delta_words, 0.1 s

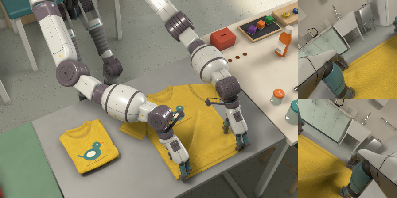R 116 1406 755, 1 100 -3, 49 -3 -87, 75, tips 21 10 153, 30 106 155, 5 106 155. L 366 1409 889, 2 100 -1, -49 2 87, 75, tips 21 -10 153, 30 -106 155, 6 -106 155. Base. Camera 1432, -1 78 62, 100 1 0

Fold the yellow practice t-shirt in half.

R down 5 tipaway 0 open 1t500499500i500500500m500500500 L left 1 down 3 open 1t500500500i500500500m500500500
